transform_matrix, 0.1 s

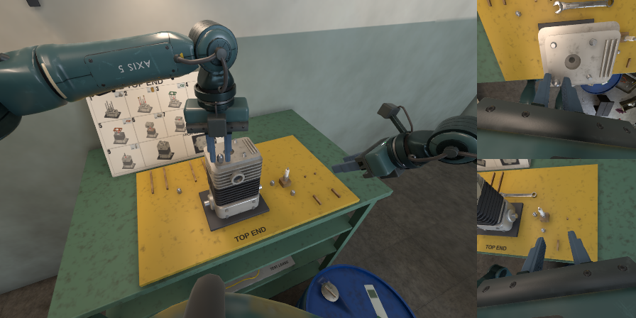R 451 -315 169, 58 33 -74, 50 -87 0, 40. L 450 -13 230, 0 0 -100, -5 -100 0, 20. Base. Head -7 41. Camera 113 -10 513, 75 -9 -66, -12 -99 0
right matrix: 0.644 0.498 0.581 0.451 0.373 -0.867 0.330 -0.315 0.668 0.004 -0.744 0.169; gripper: 0.040
left matrix: 0.999 -0.051 -0.004 0.450 -0.051 -0.999 0.002 -0.013 -0.004 -0.002 -1.000 0.230; gripper: 0.020
base: 0.000 0.000 0.000
head: -0.124 0.720

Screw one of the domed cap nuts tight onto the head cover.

right matrix: 0.644 0.498 0.581 0.450 0.373 -0.867 0.330 -0.315 0.668 0.004 -0.744 0.169
left matrix: 0.927 0.376 -0.005 0.449 0.376 -0.927 0.001 -0.013 -0.004 -0.002 -1.000 0.230; gripper: 0.007
